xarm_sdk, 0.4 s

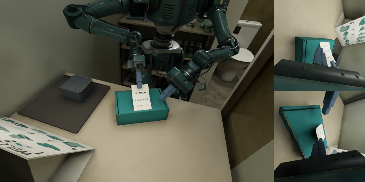R 434 -261 135, 71 -1 -71, 71 0 71, 0. L 507 -174 124, 16 -69 -71, -10 -73 68, 0. Base. Camera 895 -370 529, -73 15 -67, 17 98 4
right.set_servo_cartesian([434.1, -261.2, 135.1, 135.1, 0.3, 89.6])
right.set_gripper_position(1)
left.set_servo_cartesian([507.3, -173.8, 123.8, 136.1, -10.6, 2.5])
left.set_gripper_position(0)
base.move(0.0, 0.0, 0.0)

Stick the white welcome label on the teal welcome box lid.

right.set_servo_cartesian([425.2, -261.5, 116.6, 135.1, 0.3, 89.6])
right.set_gripper_position(3)
left.set_servo_cartesian([512.2, -225.6, 105.0, 136.1, -10.6, 2.5])
